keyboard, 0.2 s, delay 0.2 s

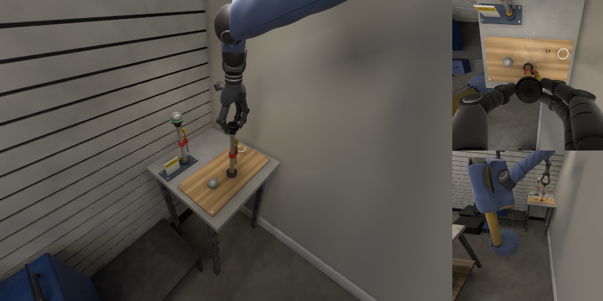R 24 400 622, 0 100 1, 68 0 74, 42, tips 0 -32 176, 15 32 178, -15 32 177. Base. Head 11 40. Camera 1463, 0 65 76, 100 0 0

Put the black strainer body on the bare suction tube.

> f5 e1 x15
